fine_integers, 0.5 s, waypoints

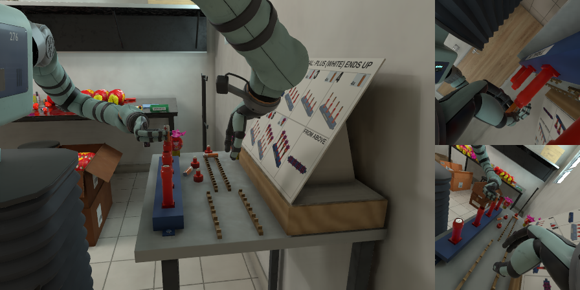R 520 -70 932, -24 1 -97, 4 100 0, 30, tips 13 18 105, 18 60 105, 4 61 105. L 387 149 914, 88 -48 1, 48 88 1, 11, tips 12 -27 105, 17 -51 105, 3 -50 105. Base. Camera 405 -629 1107, 14 95 -28, 99 -15 0
51951,-6989,93222,-654,-29025,-38,3049,1303,1756,10453,1806,6046,10535,391,6082,10541,38696,14893,91377,3941,15281,-3815,1068,1220,-2706,10462,1742,-5080,10528,340,-4988,10545,0,0,0

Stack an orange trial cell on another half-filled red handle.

51937,-6996,93227,-653,-29022,-48,3031,1312,1705,10458,1805,5995,10535,393,6041,10537,38637,14935,91025,4054,15236,-3695,923,1212,-2706,10461,1743,-5078,10529,339,-4995,10550,-3,-12,1
